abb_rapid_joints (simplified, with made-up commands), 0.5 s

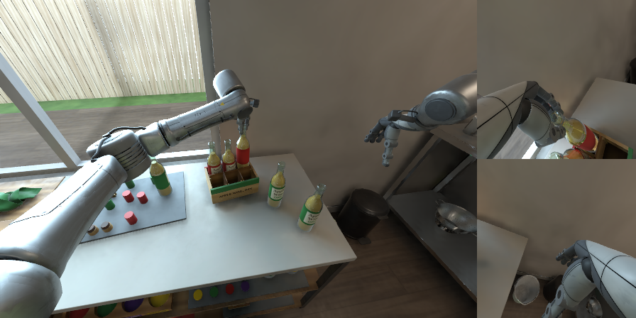R joints 45 86 -30 101 -108 73 -140, 607 -434 1132, 0 1 -100, 98 -20 -1, 104, tips 9 -10 133, 25 112 135, 7 113 135, -11 113 131. L joints 75 25 -56 78 48 -76 49, 796 -10 1091, 0 0 -100, -96 26 0, 18, tips 16 -32 134, 26 -68 136, 7 -65 135, -11 -47 60. Torso joints 778. Base. Camera 143 -2 1485, 76 1 -65, 1 -100 0
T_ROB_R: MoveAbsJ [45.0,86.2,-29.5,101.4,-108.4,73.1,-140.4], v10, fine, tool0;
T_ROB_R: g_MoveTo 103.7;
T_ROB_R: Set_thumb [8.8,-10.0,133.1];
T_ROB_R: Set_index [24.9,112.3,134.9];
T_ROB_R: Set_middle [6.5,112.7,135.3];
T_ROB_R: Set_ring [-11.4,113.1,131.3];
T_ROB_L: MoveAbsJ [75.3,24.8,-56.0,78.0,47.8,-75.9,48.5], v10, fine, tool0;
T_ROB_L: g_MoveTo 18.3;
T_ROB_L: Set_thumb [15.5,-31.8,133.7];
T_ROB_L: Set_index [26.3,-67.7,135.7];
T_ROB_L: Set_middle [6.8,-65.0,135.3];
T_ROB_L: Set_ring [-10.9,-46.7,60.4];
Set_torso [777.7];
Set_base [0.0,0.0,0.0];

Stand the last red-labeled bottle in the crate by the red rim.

T_ROB_R: MoveAbsJ [44.8,86.3,-29.5,101.6,-108.4,72.9,-140.3], v10, fine, tool0;
T_ROB_R: Set_thumb [8.8,-9.9,133.1];
T_ROB_R: Set_index [24.9,112.2,134.9];
T_ROB_R: Set_ring [-11.4,113.0,131.4];
T_ROB_L: MoveAbsJ [71.6,24.0,-58.6,77.2,44.7,-71.8,49.7], v150, fine, tool0;
T_ROB_L: g_MoveTo 3.7;
T_ROB_L: Set_thumb [14.5,-63.8,120.7];
T_ROB_L: Set_index [22.7,-49.3,128.7];
T_ROB_L: Set_middle [5.5,-51.4,128.6];
T_ROB_L: Set_ring [-10.8,-46.0,60.5];
Set_torso [778.8];
Set_base [0.1,-0.2,0.0];
